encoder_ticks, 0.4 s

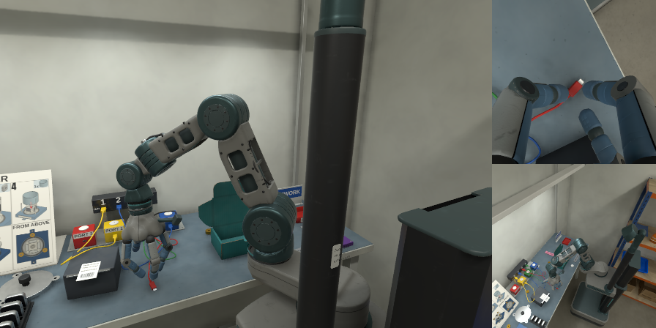R joints -25 -22 17 112 -10 57 -46, 407 328 57, -15 -3 -99, -17 98 0, 26, tips 0 -22 157, 28 0 160, 0 22 157, -126 0 136. Torso joints 570. Base. Camera -309 400 543, 86 -44 -27, -45 -89 0
1765,1803,2246,3327,1939,2697,1526,26,0,-22,157,28,0,160,0,22,157,-126,0,136,570,0,0,2048

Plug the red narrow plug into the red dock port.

1767,1798,2249,3339,1946,2675,1521,25,0,-22,157,24,0,157,0,22,157,-128,0,134,570,0,0,2048
